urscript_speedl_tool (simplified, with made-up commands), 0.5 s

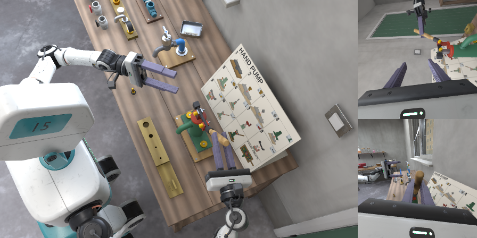R 138 1034 350, -14 10 99, 97 20 12, 19. L -8 1030 540, 91 -13 -40, 7 98 -16, 75. Base. Camera 1375, 1 93 37, 100 -1 0

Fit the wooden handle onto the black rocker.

right: speedl(in_tool([0.011, 0.004, -0.012, -0.01, 0.01, 0.00]), a=5)
right: rq_move(158)
left: speedl(in_tool([0.000, 0.000, 0.000, 0.00, 0.00, 0.00]), a=5)
left: rq_move(105)
set_base([0.000, 0.000, 0.000])
